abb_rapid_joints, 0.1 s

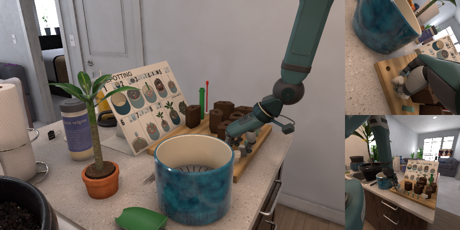R joints -37 37 135 -30 -20, 409 263 970, 16 -13 -98, 61 79 0, 15, tips 16 25 124, 15 68 125, 6 43 74. Torso joints 790. Base. Camera -84 759 1358, 82 -45 -36, -49 -87 -3
MoveAbsJ [-36.5,36.8,135.0,-30.3,-19.7], vmax, fine, tool0;
g_MoveTo 15.3;
Set_thumb [15.6,25.4,124.2];
Set_index [15.2,68.4,125.2];
Set_middle [6.2,43.0,74.1];
Set_torso [789.5];
Set_base [0.0,0.0,0.0];

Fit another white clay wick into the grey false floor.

MoveAbsJ [-36.5,36.9,134.9,-30.3,-19.7], vmax, fine, tool0;
g_MoveTo 10.0;
Set_thumb [15.6,29.4,124.2];
Set_index [15.2,64.4,125.2];
Set_middle [6.2,43.0,73.7];
